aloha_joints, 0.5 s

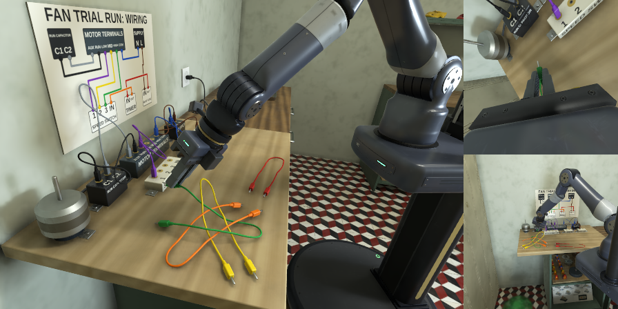R joints -19 60 68 -35 24 -90, 699 169 86, 55 -5 -83, -57 -75 -34, 10. Torso joints 542. Base. Camera 649 650 388, -12 -89 -44, -99 10 6
[-0.336, 1.049, 1.194, -0.605, 0.417, -1.564, 0.09, 0.542, 0.000, 0.000, 0.000]

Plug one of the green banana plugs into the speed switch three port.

[-0.201, 0.928, 1.276, 0.020, 0.391, -1.684, 0.00, 0.542, 0.000, 0.000, 0.000]
